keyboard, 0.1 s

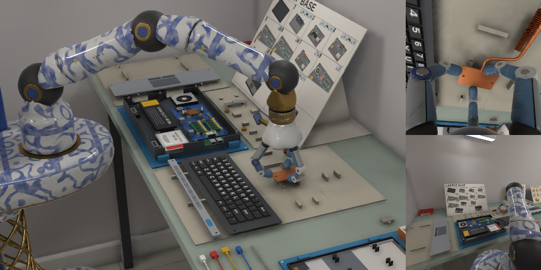R 161 821 1360, 3 100 2, 100 -3 6, 44, tips 0 -31 133, 26 14 133, -26 14 132. Base. Camera 832, -1 46 89, 100 3 0

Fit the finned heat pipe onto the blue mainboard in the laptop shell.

> a4 r13 w6 x15
